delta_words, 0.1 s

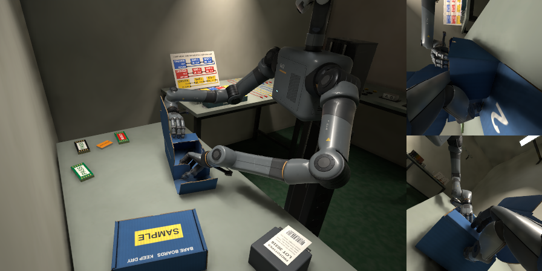R -98 556 1050, 10 79 -60, 25 -61 -76, 47, tips 17 16 124, 26 79 125, 6 79 125, -15 77 121. L -64 622 843, -68 72 -12, 27 9 -96, 0, tips 16 -34 122, 24 -47 123, 6 -47 124, -13 -47 121. Base. Camera 644, 1 46 89, 100 -3 0

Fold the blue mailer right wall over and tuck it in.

R left 3 down 9 near 2 tipaway 5 cw 3 tipleft 6 close 19t500507499i500497499m500497499r500497500 L down 3 tipaway 0t505466483i498522486m500509495r500504498 B500500500
